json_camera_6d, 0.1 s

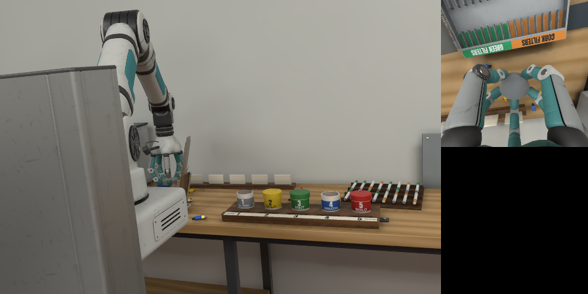R -170 108 1469, 8 98 17, -7 -16 98, 48, tips 0 -32 146, 31 -10 146, 19 26 146, -19 26 146, -30 -10 146. Base. Camera 427, -9 -98 -18
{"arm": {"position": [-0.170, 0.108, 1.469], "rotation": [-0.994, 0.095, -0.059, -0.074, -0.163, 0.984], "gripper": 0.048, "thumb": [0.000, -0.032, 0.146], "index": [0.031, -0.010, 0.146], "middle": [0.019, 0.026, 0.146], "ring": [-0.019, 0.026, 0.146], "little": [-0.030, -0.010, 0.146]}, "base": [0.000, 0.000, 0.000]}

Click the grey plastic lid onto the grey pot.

{"arm": {"position": [-0.137, 0.078, 1.444], "rotation": [-0.992, 0.086, -0.096, -0.107, -0.138, 0.985], "gripper": 0.034, "thumb": [0.000, -0.018, 0.140], "index": [0.010, -0.003, 0.136], "middle": [0.006, 0.009, 0.137], "ring": [-0.007, 0.009, 0.137], "little": [-0.011, -0.004, 0.137]}, "base": [0.000, 0.000, 0.000]}
